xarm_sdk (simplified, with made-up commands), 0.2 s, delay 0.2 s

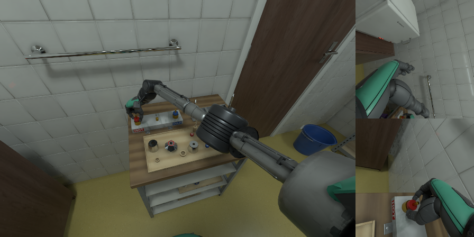R 662 26 69, 1 0 -100, 56 83 0, 15, tips 16 26 125, 15 67 126, 6 45 70, -9 41 62, -21 40 56. L 246 471 440, 85 -50 17, -53 -75 41, 96, tips 15 12 123, 21 -106 124, 4 -106 125, -13 -107 122, -28 -104 102. Base. Head -16 38. Camera 125 -23 549, 69 -22 -69, -27 -96 3
right.set_servo_cartesian([661.9, 26.3, 69.1, 179.8, 0.5, 145.7])
right.set_gripper_position(137)
right.move_thumb(16.4, 25.5, 124.9)
right.move_index(15.0, 67.4, 125.5)
right.move_middle(6.4, 44.5, 69.6)
right.move_ring(-9.3, 41.0, 62.1)
right.move_little(-21.4, 40.1, 56.1)
left.set_servo_cartesian([245.7, 470.8, 440.4, 66.8, -63.7, 80.2])
left.set_gripper_position(850)
left.move_thumb(15.1, 12.0, 123.1)
left.move_index(21.1, -105.6, 124.2)
left.move_middle(4.0, -106.2, 125.3)
left.move_ring(-12.6, -106.9, 121.5)
left.move_little(-28.1, -104.4, 102.2)
base.move(0.0, 0.0, 0.0)
head.move(-15.9, 38.2)

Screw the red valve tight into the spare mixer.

right.set_servo_cartesian([661.9, 26.1, 69.0, 179.8, 0.6, 145.7])
right.set_gripper_position(77)
right.move_thumb(-2.1, 31.0, 124.5)
right.move_index(32.5, 61.8, 125.1)
right.move_middle(6.4, 44.5, 68.9)
right.move_ring(-9.3, 41.0, 61.3)
right.move_little(-20.8, 40.3, 55.3)
left.set_servo_cartesian([245.5, 470.6, 440.5, 66.8, -63.7, 80.2])
base.move(-0.1, -0.1, 0.0)
head.move(-15.8, 38.2)
